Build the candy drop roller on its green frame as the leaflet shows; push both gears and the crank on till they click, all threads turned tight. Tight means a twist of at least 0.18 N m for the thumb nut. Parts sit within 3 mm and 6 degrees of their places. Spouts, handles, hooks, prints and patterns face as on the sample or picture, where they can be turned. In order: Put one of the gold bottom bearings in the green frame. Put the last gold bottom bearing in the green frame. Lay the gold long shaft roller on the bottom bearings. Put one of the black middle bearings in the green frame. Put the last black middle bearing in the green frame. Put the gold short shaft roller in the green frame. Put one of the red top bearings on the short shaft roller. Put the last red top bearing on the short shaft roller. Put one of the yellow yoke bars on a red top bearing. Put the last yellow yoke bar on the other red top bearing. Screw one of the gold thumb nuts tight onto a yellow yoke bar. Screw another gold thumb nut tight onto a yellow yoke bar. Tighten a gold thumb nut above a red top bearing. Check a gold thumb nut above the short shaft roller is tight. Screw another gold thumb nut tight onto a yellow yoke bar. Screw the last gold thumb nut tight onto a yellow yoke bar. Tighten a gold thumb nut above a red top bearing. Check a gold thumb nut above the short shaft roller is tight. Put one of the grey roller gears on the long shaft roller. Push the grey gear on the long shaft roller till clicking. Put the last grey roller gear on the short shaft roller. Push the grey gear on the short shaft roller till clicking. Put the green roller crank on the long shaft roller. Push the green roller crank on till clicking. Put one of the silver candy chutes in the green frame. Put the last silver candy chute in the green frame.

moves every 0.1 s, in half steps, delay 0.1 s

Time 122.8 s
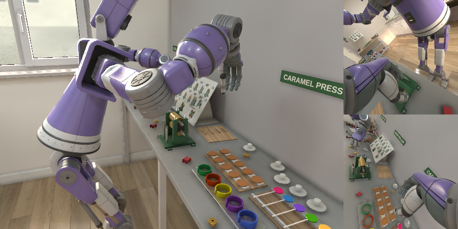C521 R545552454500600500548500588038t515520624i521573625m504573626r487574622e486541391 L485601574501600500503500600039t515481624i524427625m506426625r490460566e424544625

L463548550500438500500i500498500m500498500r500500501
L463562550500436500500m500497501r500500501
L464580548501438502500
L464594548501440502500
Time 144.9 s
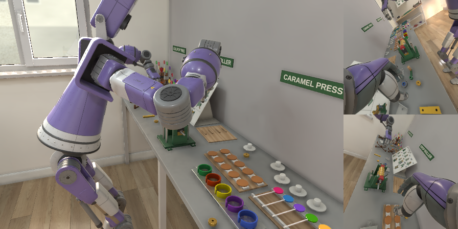C521 R532569486501600501517499599037t515521624i523573625m506573625r490540566e499552402 L469603630500600499440501580036t515479624i524428625m506428625r490460566e391542624

R549442398498532501500 L469610525502538499500
R543446405498530501500 L474598522502532499500
R539450415500528500500 L476594515501524502500
R529462436500520500500 L487570511500514500500
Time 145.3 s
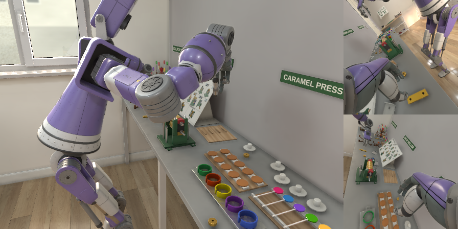C521 R541557465500600500538500592037t515521624i523573625m506573625r490540566e490544394 L463626635500600499463501593036t515479624i524428625m506428625r490460566e401546626

R521476458497514499500 L495546504
R511488479 L500524500502502499500
hold
R500500500500500500500
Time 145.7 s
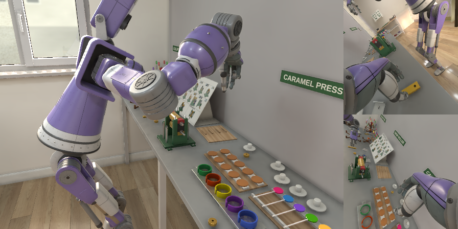C521 R546551455501600500548500587037t515521624i523573625m506573625r490540566e488542392 L461637636500600499469501595036t515479624i524428625m506428625r490460566e407550626

hold
hold
hold
L501520502
L501540504
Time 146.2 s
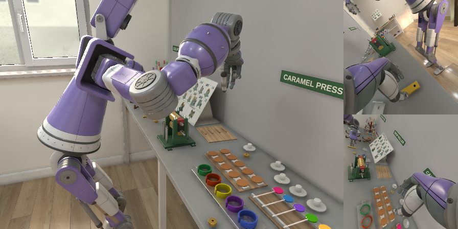C521 R546551455501600500549500587037t515521624i523573625m506573625r490540566e488542392 L461637636500600500469500595036t515479624i524428625m506428625r490460566e407550626

L501550502
L501540502
L500522500
L500508500
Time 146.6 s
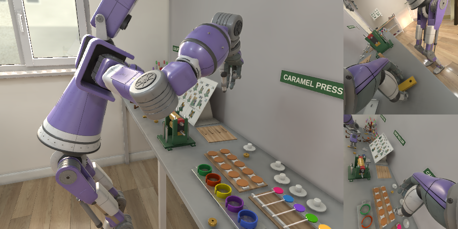C521 R546551455501600500548500587037t515521624i523573625m506573625r490540566e488542393 L461646636500600500469500595036t515479624i524428625m506428625r490460566e411554625

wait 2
Lt500497500i500503500m500503500
Lt500495500i500505500m500505500
Lt500495500i500505500m500505500
Lt500495500i500505500m500505500
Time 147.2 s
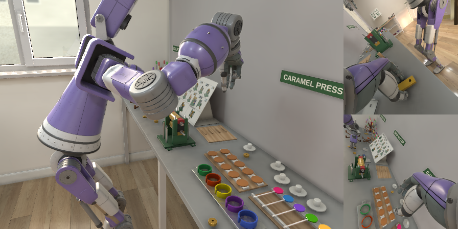C521 R546551455501600500548500587037t515521624i523573625m506573625r490540566e488542393 L461646637500600500469500595031t515477624i524430625m506430625r490460566e412555625

Lt500496500i500505500m500505500
Lt500496500i500505500m500505500
Lt499495500i500506500m500505500
Lt499500500i500501500m500501500
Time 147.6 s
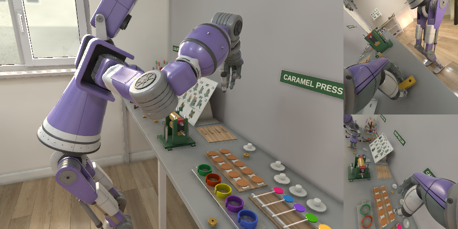C521 R546551455501600500548500587037t515521624i523573625m506573625r490540566e488542393 L461646637500600500469500595020t516472625i524436626m506436626r490460566e412555625

Lt500493498i499503499m500503499r500500499
Lt501486496i499505498m500505497r500500497
Lt502482494i499508497m500508496
Lr500500497
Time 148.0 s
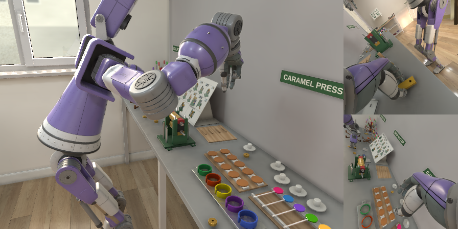C521 R546551455501600500548500587037t515521624i523573625m506573625r490540566e488542393 L461646637500600500469500595018t515471624i524438626m506437626r490460565e412555625

Lt502483495i499509498m499509497r500500497
hold
Li498509497r500500497
L500496500
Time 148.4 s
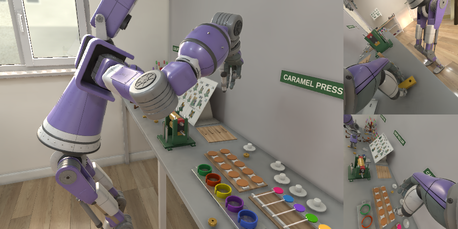C521 R546551455501600500548500587037t515521624i523573625m506573625r490540566e488542393 L461646637500600500469500595017t515470624i524438626m506438625r490460561e412555625

L500480500r500499497
L501456497
L507432489
L512418476r500499498
